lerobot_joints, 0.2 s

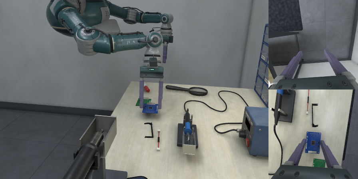R joints 51 46 -49 77 48 -97 -73, 390 -361 40, 2 -26 -96, -100 -5 -1, 53. L joints 61 47 -60 75 69 -92 23, 397 295 54, 0 0 -100, 0 100 0, 80. Torso joints 500. Camera 479 -1241 421, -16 93 -34, 99 17 1
{"right_j1.pos": 50.8, "right_j2.pos": 46.3, "right_j3.pos": -49.4, "right_j4.pos": 77.4, "right_j5.pos": 47.7, "right_j6.pos": -97.4, "right_j7.pos": -73.4, "right_grip.pos": 66, "left_j1.pos": 61.1, "left_j2.pos": 46.8, "left_j3.pos": -60.4, "left_j4.pos": 74.9, "left_j5.pos": 69.4, "left_j6.pos": -92.1, "left_j7.pos": 22.7, "left_grip.pos": 100, "t1.pos": 500.0}

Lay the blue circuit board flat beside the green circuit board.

{"right_j1.pos": 45.7, "right_j2.pos": 51.4, "right_j3.pos": -49.1, "right_j4.pos": 87.6, "right_j5.pos": 50.3, "right_j6.pos": -98.7, "right_j7.pos": -65.7, "right_grip.pos": 60, "left_j1.pos": 61.0, "left_j2.pos": 46.9, "left_j3.pos": -60.4, "left_j4.pos": 75.0, "left_j5.pos": 69.4, "left_j6.pos": -91.9, "left_j7.pos": 22.7, "left_grip.pos": 100, "t1.pos": 500.3}
